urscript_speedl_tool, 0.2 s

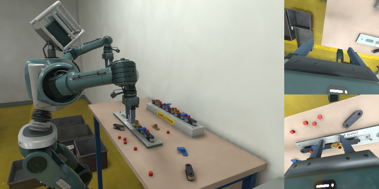R -61 382 993, 0 100 -1, -43 1 90, 56. L -251 187 1527, 0 100 0, 42 0 -91, 110. Base. Camera 1316, 0 25 97, 100 0 0

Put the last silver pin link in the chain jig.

speedl(in_tool([-0.047, 0.236, -0.001, 0.00, 0.00, 0.00]), a=5) # right
rq_move(146) # right
speedl(in_tool([0.000, 0.000, 0.000, 0.00, 0.00, 0.00]), a=5) # left
rq_move(0) # left
set_base([0.000, 0.000, 0.00])
